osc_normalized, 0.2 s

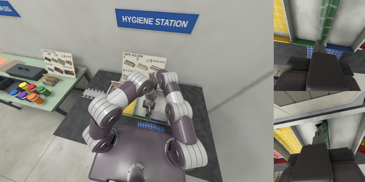R 560 -42 104, -1 0 -100, -7 -100 0, 2. L 361 -31 104, 0 1 -100, -8 -100 -1, 2. Base. Camera 15 11 865, 57 9 -82, 16 -99 0

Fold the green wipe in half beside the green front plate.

[-0.001, 0.059, -0.045, 0.000, 0.000, 0.000, 1.00, 0.008, 0.059, -0.047, 0.000, 0.000, 0.000, 1.00, 0.000, 0.000, 0.000]
